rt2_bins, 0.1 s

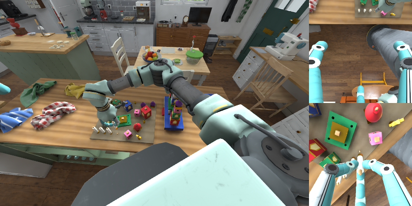R 464 50 145, 0 0 -100, -93 37 0, 9, tips 0 -13 146, 10 6 146, -11 6 146. L 371 261 532, 0 0 -100, 0 -100 0, 142, tips 0 82 147, 71 -41 147, -71 -41 147. Base. Head -26 49. Camera 97 -31 670, 58 -29 -76, -44 -90 0

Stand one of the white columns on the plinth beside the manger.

0 128 118 144 128 128 128 255 128 128 128 128 128 128 128 128 128 128 128 128 128 128 128 0 128 128 128 128 128 128 128 128 128 128 128 128 128 128
